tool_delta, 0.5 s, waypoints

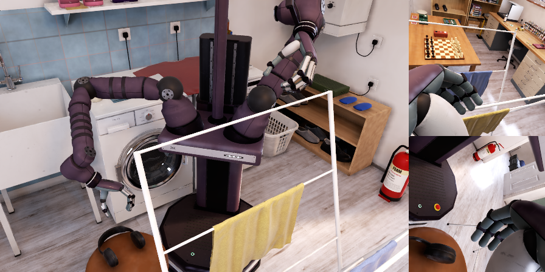R -330 920 882, 21 91 -35, 88 -1 48, 62, tips 15 3 140, 21 80 140, 4 80 140, -12 82 136, -27 84 121. L 199 320 793, -68 67 -29, -48 -11 87, 62, tips 15 -4 140, 21 -81 140, 4 -81 141, -12 -82 136, -28 -84 121. Camera 1667, 1 54 84, 100 -1 0

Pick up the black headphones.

R525507543509497472500t500500500i500500500m500500500r500499500l500500500 L500500499500500500499t500500500i500500500m500500500r500501500l500500500
